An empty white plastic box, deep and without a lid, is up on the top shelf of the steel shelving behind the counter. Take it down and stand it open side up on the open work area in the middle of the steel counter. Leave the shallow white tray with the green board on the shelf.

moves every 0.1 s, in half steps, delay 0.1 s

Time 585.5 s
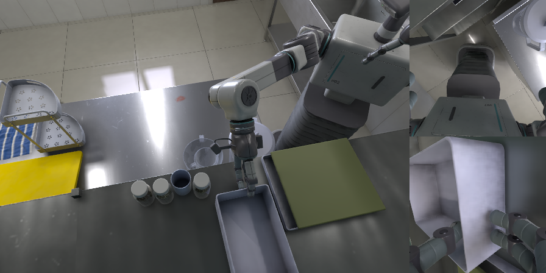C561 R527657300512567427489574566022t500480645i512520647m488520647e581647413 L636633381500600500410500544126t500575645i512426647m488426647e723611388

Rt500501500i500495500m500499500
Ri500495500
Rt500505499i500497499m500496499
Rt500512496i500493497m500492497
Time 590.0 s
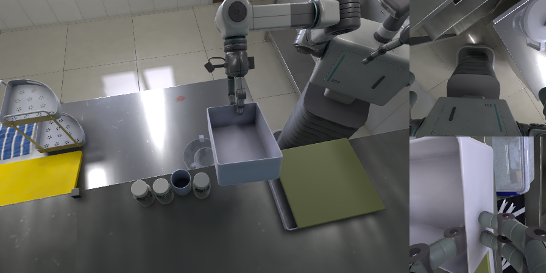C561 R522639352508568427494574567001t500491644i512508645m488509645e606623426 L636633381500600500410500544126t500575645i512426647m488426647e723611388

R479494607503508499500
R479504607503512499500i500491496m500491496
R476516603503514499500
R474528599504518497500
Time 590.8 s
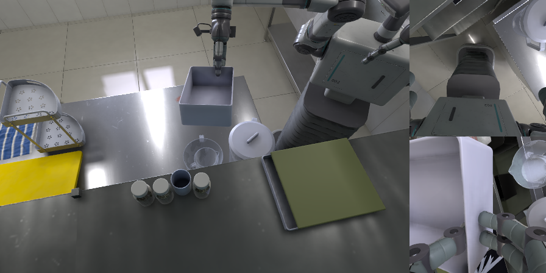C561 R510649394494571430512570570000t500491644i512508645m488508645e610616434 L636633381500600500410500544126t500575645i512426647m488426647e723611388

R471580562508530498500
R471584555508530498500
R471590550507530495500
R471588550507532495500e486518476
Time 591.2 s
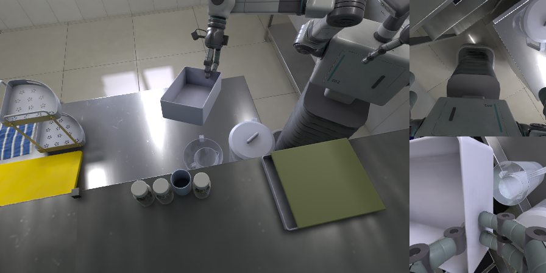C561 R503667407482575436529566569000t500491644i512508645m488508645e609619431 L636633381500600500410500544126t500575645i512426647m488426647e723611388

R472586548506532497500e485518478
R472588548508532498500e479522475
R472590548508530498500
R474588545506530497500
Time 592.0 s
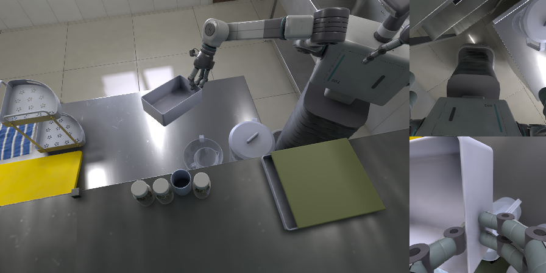C561 R489707426463582457562556555000t500491644i512508645m488508645e598629421 L636633381500600500410500544126t500575645i512426647m488426647e723611388

R478596536506526497500e458540477
R481598535506526497500e456546476
R482598533505526498500e458550477
R482598529505524498500e458554477
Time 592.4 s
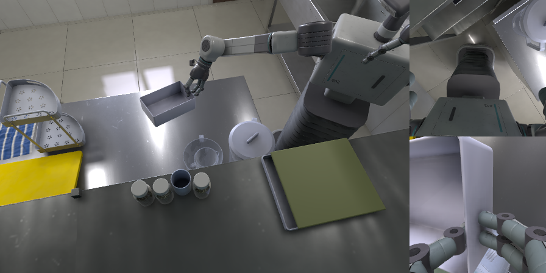C561 R484728434459585468573552545000t500491644i512508645m488508645e589637417 L636633381500600500410500544126t500575645i512426647m488426647e723611388

R484600525505522498500e457558479
R488600523505520498500e461562479
R490606519505520498500e460570481
R491604516504518500500e464572483
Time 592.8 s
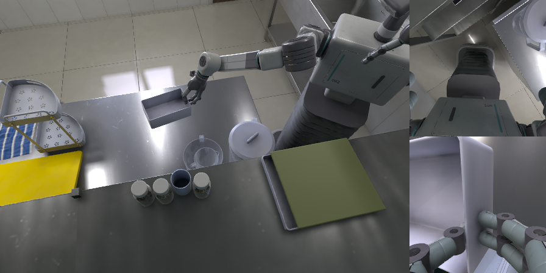C561 R480751439457587478580548535000t500491644i512508645m488508645e580648413 L636633381500600500410500544126t500575645i512426647m488426647e723611388

R494602511504516500500e467576485
R496602512503516499500e472580485
R497604510503516499500e471580491
R497606510503514499500e473582495
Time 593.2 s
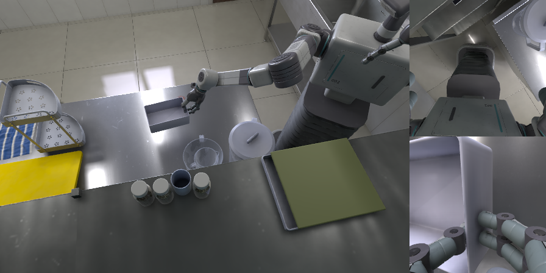C561 R478774442456589486585546526000t500491644i512508645m488508645e572664410 L636633381500600500410500544126t500575645i512426647m488426647e723611388

R497602510504514500500e485598490
R499594511504512500500e505614482
R498574504502510501500e515606485
R503558504e513582493
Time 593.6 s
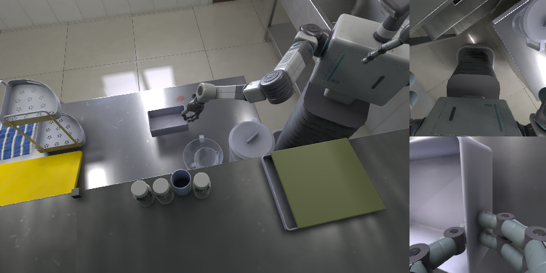C561 R477795444456589492587545519000t500491644i512508645m488508645e569684408 L636633381500600500410500544126t500575645i512426647m488426647e723611388

R504538502e511560497
R502524501e510544499
R502520501e510540499
R502508501t500512494i500492497m500493497e507524499
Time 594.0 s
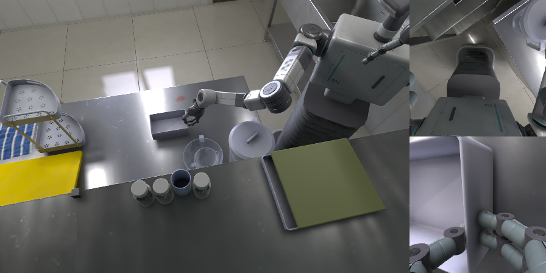C561 R477804444456589493588545517000t500491644i512508645m488508645e571698407 L636633381500600500410500544126t500575645i512426647m488426647e724611388

Re505508498
R502496501
hold
Rt500509496i500494498m500494498
Rt500503499i500498500m500498500
Rt500499500i500501500m500501500
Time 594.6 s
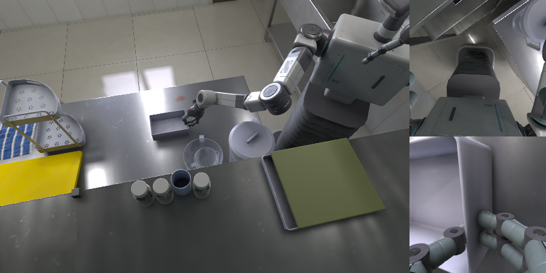C561 R477805444456589493588545518000t500491644i512508645m488508645e572701407 L636633381500600500410500544126t500575645i512426647m488426647e723611388

Rt500499500i500501500m500501500
Rt500499500i500502500m500502500
Rt500498499i500503500m500503500
Rt500494499i500507500m500507500
Rt500487500i500513501m500513501
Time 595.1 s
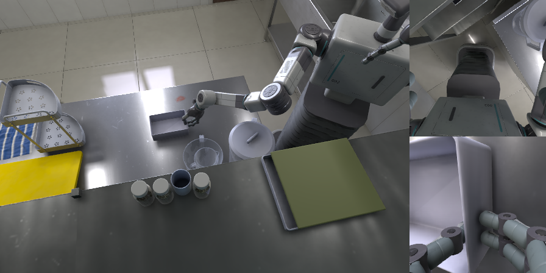C561 R477805444455589493587545518006t500487644i512510645m488511645e572701407 L636633381500600500410500544126t500575645i512426647m488426647e723611388

Rt500488501i500513501m500512501
Rm500509501
Ri500505501
hold
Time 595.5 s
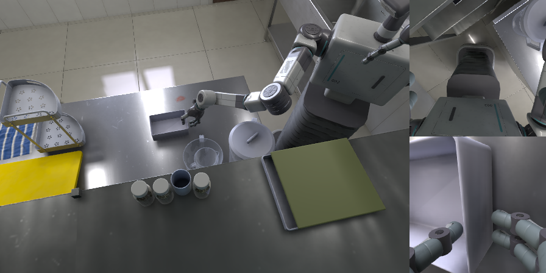C561 R477805444455589493587545518031t500475645i512523646m488523646e572701407 L636633381500600500410500544126t500575645i512426647m488426647e723611388

hold
R504484500t500499500m500501500
R504466500
R506444501
R510426503
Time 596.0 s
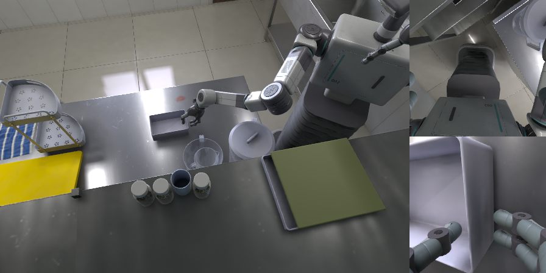C561 R477802444455589493587545518033t500474645i512525647m488524646e573699406 L636633381500600500410500544126t500575645i512426647m488426647e723611388

R519410503e516432488
R529406505e523424487
R534408505
R535420507
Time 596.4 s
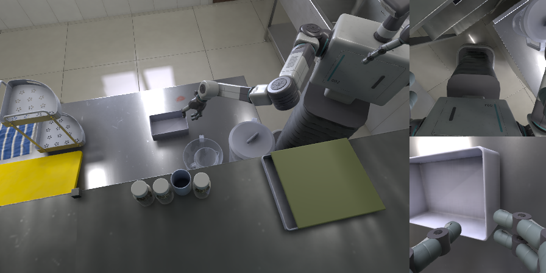C561 R480786444455589493587546518034t500474645i512525647m488525646e577686403 L636633381500600500410500544126t500575645i512426647m488426647e723611388

R527440505
R517460502
R508478502e504476502
Re499488502
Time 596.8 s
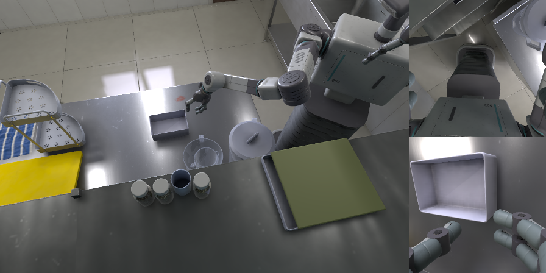C561 R485773445455589493587545518034t500474645i512525647m488525646e583678401 L636633381500600500410500544126t500575645i512426647m488426647e723611388

hold
hold
hold
hold
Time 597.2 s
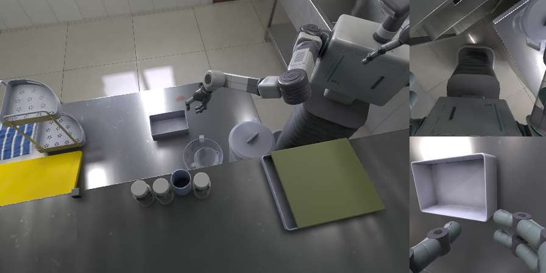C561 R485772445455589493587545518034t500474645i512525647m488525646e583676401 L636633381500600500410500544126t500575645i512426647m488426647e723612388

hold
R503498499
hold
hold
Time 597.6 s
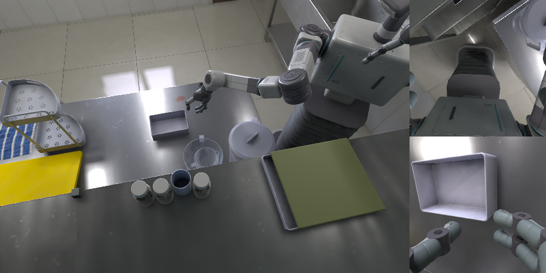C561 R486772445455589493587545518034t500474645i512525647m488525646e583676401 L636633381500600500410500544126t500575645i512426647m488426647e723612388

R502496501
hold
hold
hold
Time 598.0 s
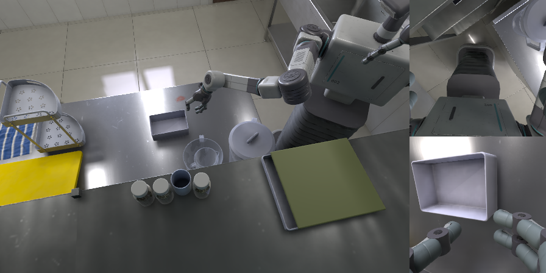C561 R485772445455589493587545518034t500474645i512525647m488525646e583676401 L636633381500600500410500544126t500575645i512426647m488426647e723612388

hold
hold
hold
hold
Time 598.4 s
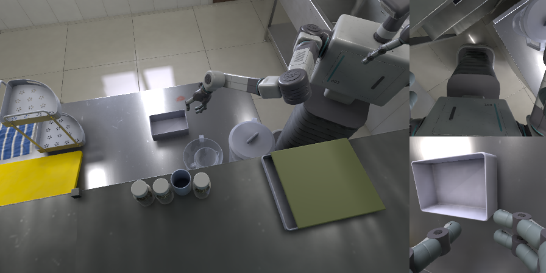C561 R485772445455589493587545518034t500474645i512525647m488525646e583676401 L636633381500600500410500544126t500575645i512426647m488426647e723612388

done
